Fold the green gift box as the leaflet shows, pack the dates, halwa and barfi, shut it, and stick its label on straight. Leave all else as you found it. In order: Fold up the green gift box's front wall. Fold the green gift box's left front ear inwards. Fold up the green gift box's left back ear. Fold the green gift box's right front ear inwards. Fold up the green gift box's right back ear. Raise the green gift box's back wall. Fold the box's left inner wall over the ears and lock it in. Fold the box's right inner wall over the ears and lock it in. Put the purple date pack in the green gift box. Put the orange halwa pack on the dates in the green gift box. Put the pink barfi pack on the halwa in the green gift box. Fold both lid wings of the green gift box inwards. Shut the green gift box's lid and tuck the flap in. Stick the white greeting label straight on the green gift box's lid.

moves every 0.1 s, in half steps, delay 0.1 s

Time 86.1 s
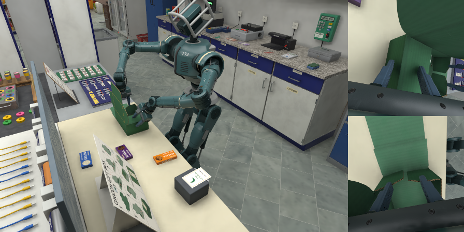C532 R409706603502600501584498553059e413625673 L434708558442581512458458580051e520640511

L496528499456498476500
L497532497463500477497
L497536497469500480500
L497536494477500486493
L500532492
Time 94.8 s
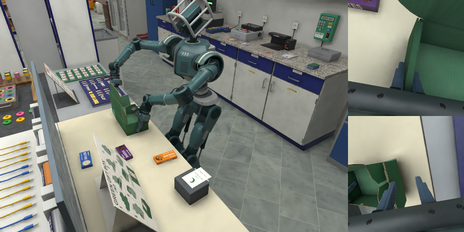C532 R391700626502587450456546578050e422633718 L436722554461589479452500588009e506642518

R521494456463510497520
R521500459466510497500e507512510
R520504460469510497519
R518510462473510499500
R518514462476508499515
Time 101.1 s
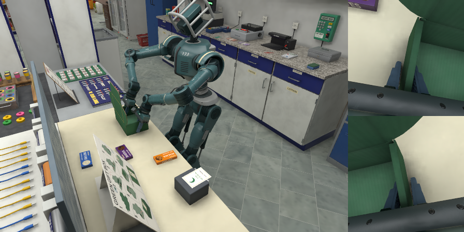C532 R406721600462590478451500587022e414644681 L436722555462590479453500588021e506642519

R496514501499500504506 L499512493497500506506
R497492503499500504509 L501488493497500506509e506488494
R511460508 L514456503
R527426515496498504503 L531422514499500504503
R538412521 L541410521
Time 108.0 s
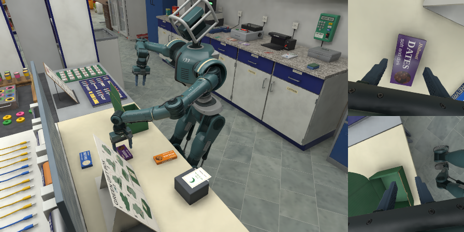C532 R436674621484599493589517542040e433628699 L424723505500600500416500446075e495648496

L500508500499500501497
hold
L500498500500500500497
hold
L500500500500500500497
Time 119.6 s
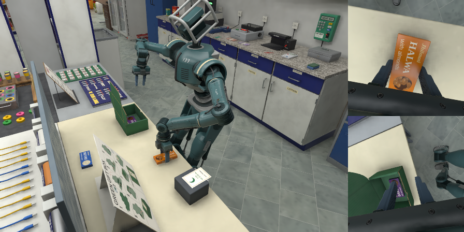C532 R436674621484599493589517542040e433628699 L482720495500600500543501410055e550639474

L499424504
L493432516500506500500
L485444533500516500500
L469460562500532500500
L456476589500544500500e419500502
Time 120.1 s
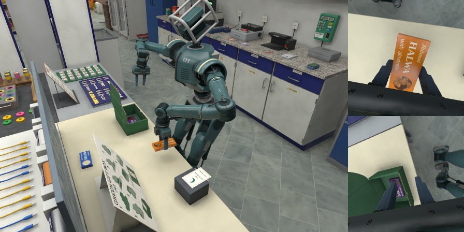C532 R436674621484599493589517542040e433628699 L480702500499600500535500406055e547636474

L454486598499550499500e408498504
L454490595499554499500
L456494586500556500500
L458496582501556501500
L456498584501556501500
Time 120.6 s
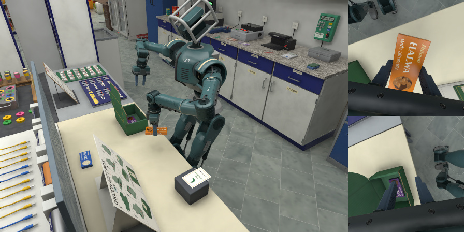C532 R436674621484599493589517542040e433628699 L467699525500600500485500401055e522637478

L455498588500558500500
L454496589500558500500
L455496588500556500500
L454498584501556501500e422494552
L452498579501556501500e427496560
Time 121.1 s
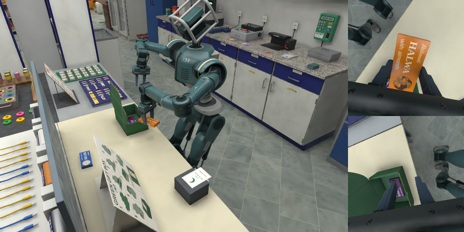C532 R436674621484599493589517542040e433628699 L455698549500600500436500423055e498637491

L449498579500550500500e431500564
L444498579500540500500e434498569
L431500578501522501500
L420500575501508501500
L418502568501504501500
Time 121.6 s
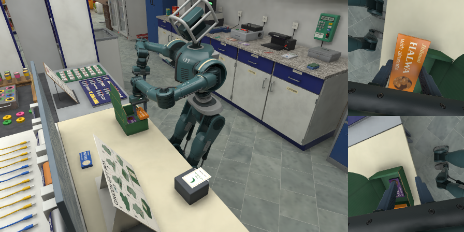C532 R436674621484599493589517542040e433628699 L438698570500600500413500451055e480637512

L424502557
L453500533
L484500510
hold
L500500497
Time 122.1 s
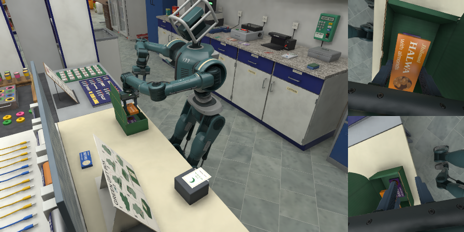C532 R436674621484599493589517542040e433628699 L425699580500600500412500452055e474638524

L499506499
L499536499
L499568499
L499578499
L499570499
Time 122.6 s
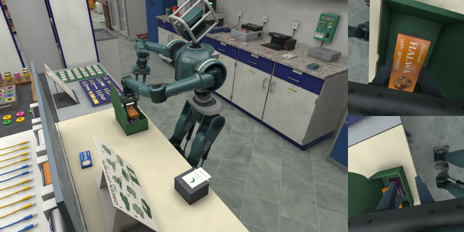C532 R436674621484599493589517542040e433628699 L425709580500600501412500452055e475644525

L499552499499500501500
L500536500499500501511
L500520500
hold
hold
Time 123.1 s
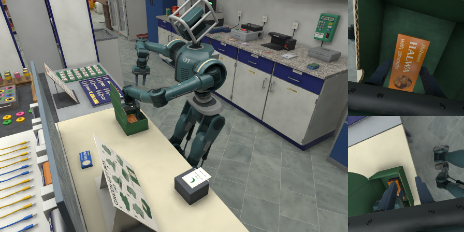C532 R436674621484599493589517542040e433628699 L425720580499600500412499452066e475648526

hold
hold
L500458500
L501418501
L504404499
L510414490
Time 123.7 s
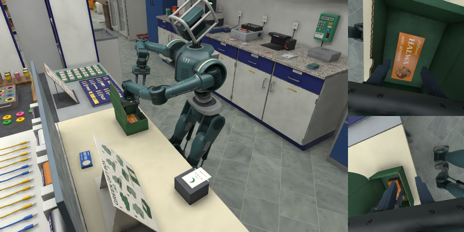C532 R436674621484599493589517542040e433628699 L425706580499600500412499452066e474641524

L530440462501496499500
L554468432501492499500
L568484412500488500500
L575492405499488499500
L578496405500488497500
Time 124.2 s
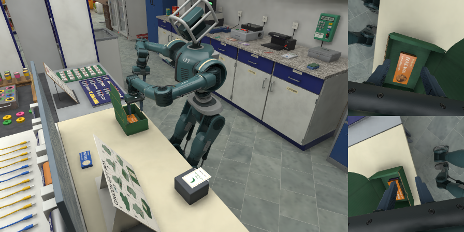C532 R436674621484599493589517542040e433628699 L439696562499600500416499445066e486636503

L576496404500486497500
L573496401499486499500
L570498398499486499505
L568498395500480497500
L566498394501476499505
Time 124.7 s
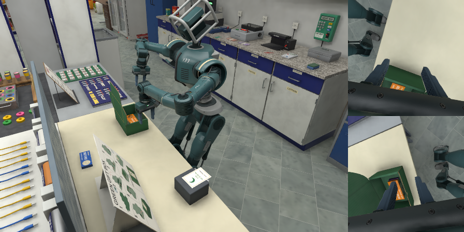C532 R436674621484599493589517542040e433628699 L459694534500600500425500433071e512635482

L562498392500474500500
L561500391499474499505
L558500391499474499500
L558498391500474500505e606488490
L558496391500472500500e602484497
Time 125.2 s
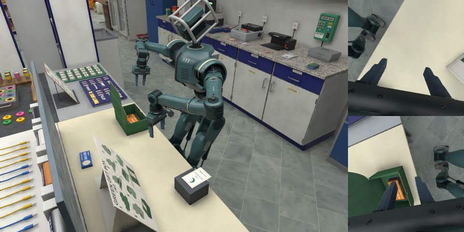C532 R436674621484599493589517542040e433628699 L476694505499600500444500417085e544633474

L555498399499474499500
L534500438499486499500
hold
hold
L499500501
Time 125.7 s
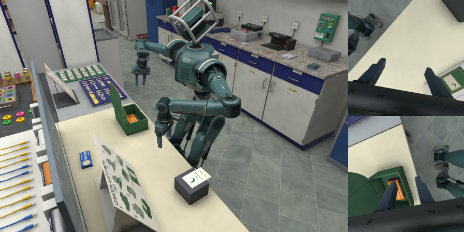C532 R436674621484599493589517542040e433628699 L483694491500600500454500411085e556631474

hold
B500502499
B499505498
L500500500 B498509497
B498514496
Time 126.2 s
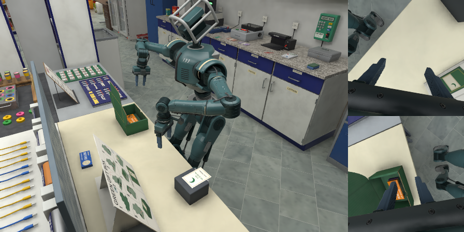C532 R437674620484599493589517542040e435628698 L484694490500600500454500411085e556631473

B498518495
B498521494
B497524493
B497527492
B496530491
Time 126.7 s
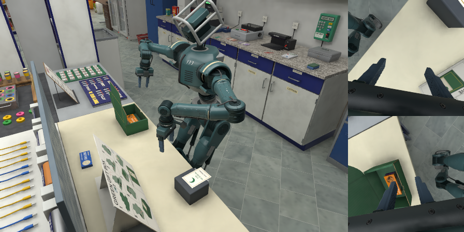C532 R444674612484599493590517539040e444628690 L487693481500600500452500412085e559631462

B496532490
B496534489
B496536489
B495537489
B495537488
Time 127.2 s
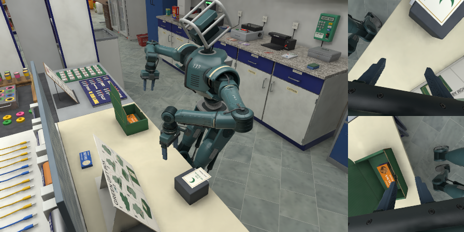C532 R454674599484599494592517536040e457628677 L492694466500600500448500415085e563631444

B496538488
B496538489
B495537489
B495536489
B496534489
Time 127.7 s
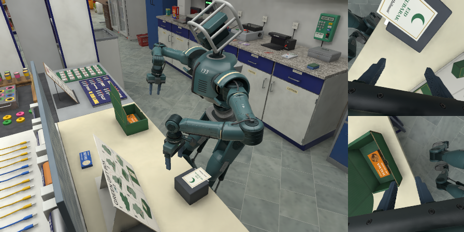C532 R465674585484599495593517532040e471628663 L497694450500600500444500417085e567631425

B496533490
B496531491
B497528491
B497525492
B497522493
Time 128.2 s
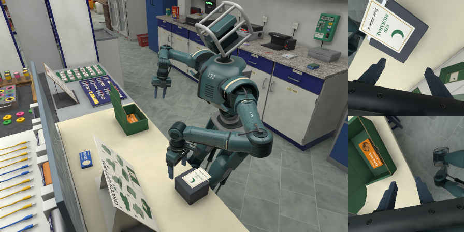C532 R472674573483599495594517528040e482628651 L500694437500600500441500419085e569631410

B498518495
B498515496
B499511496
B499507497
hold
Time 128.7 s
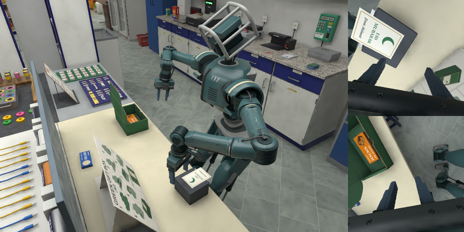C532 R476674567483599496595517527040e487628645 L501694432500600500440500420085e570631403

hold
hold
hold
hold
L501506456
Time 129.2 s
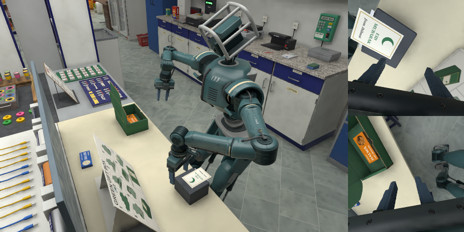C532 R476674568483599495595517527040e487628645 L501694432500600500440500420085e570631403

L505512412
L507516394
L507516397
L505514398
L505514398
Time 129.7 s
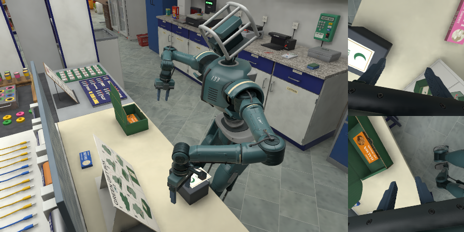C532 R476674568483599495595517527040e487628645 L502697405500600501440501420085e576632403

L504516397
L505516398
L505516398499498501500
L505514398
L504514400e463502500
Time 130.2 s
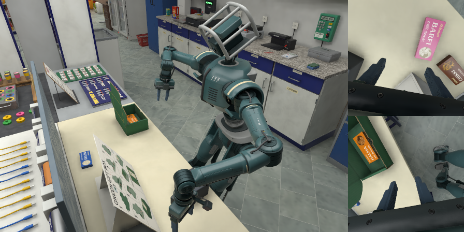C532 R476674568483599495595517527040e487628645 L504702377500600501441501419085e573633403

L503514407
L501508442
L501504482
hold
hold
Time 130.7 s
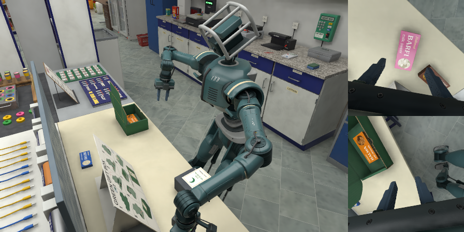C532 R476674568483599495595517527040e487628645 L505704364500600501441500420085e566634403

hold
hold
L503538497500498500497
L506574494
L506578494500498500497
L503560497
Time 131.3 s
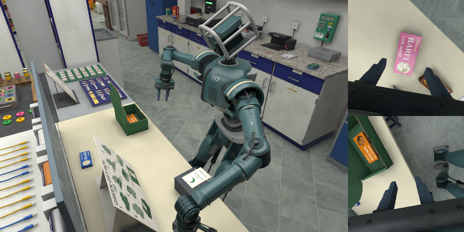C532 R476674567483599495595517527040e487628645 L505714363500600501441501419079e564638404

L500550500499500501497
L500546500
L500528500500500500497
hold
L500500500500500500497
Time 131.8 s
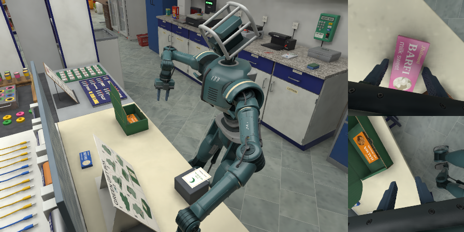C532 R476674567483599495595517527040e487628645 L506725363500600500442500419073e561642405

hold
L500500500500500500497
hold
L500500500500500500497
hold
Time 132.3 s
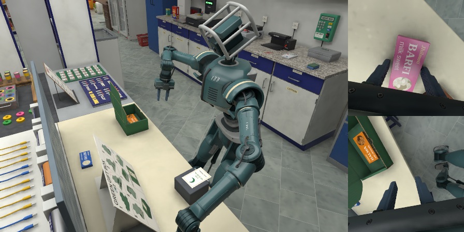C532 R476674568483599495595517527040e487628645 L506725363500600500442500419064e561642405

L500500500500500500497
hold
L500500500500500500497
hold
L500500500500500500497
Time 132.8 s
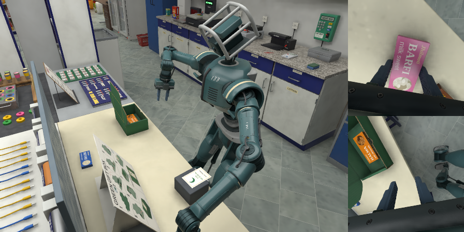C532 R476674568483599495595517527040e487628645 L506725363500600500442500419058e561642405

hold
L500500500500500500497
hold
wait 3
L500466500
L500432500
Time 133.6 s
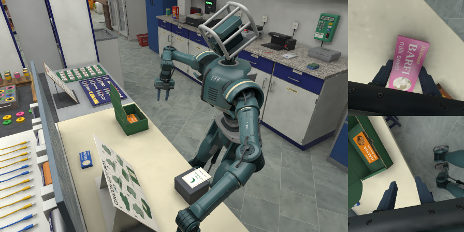C532 R476674567483599496595517527040e487628645 L506723363500600501442500419055e562641405

L500416500
L501418501
L499424504
L496434516500502500500
L487452547500506500500
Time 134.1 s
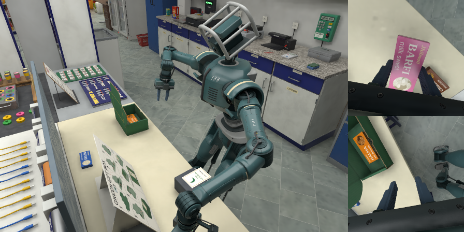C532 R476674567483599496595517527040e487628645 L505701365499600500441500419055e568634403

L476470578500512500500
L468484600501514499500
L465496615501516499500e501494499
L463500619500516500500e492494500
L463498619500516500500e480498500
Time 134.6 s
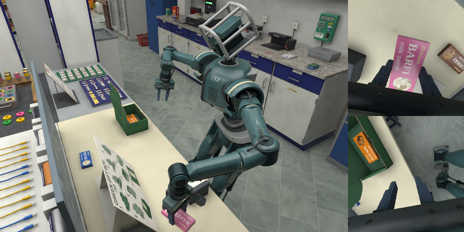C532 R476674568483599496595517527040e487628645 L497697392500600500431499427055e570632403

L463498619501516499500e467498501
L463500619501516499500e460500503
L463500619501516501500
L463500619501516501500
L463498619501518499500
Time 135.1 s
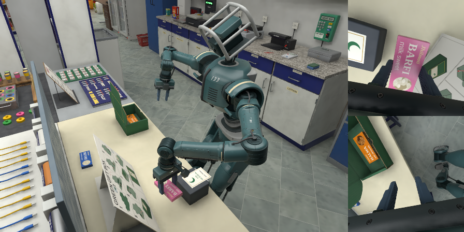C532 R476674568483599496595517527040e487628645 L487697424499600500421499439055e559632404

L465498620501518499500
L465498620500516500500
L463498619500516500500
L463498619500516500500
L463498619501516499500e414502547
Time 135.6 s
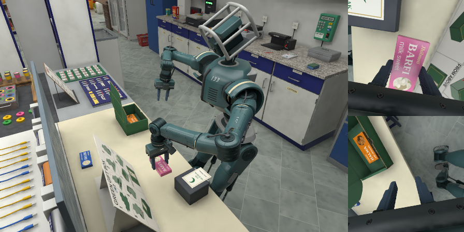C532 R476674567483599496595517527040e487628645 L477697457500600499412500452055e536634412

L465498617503516500500e412498557
L465498617501516501500
L465498617500516500500
L465498620500516500500
L465500620501516501500
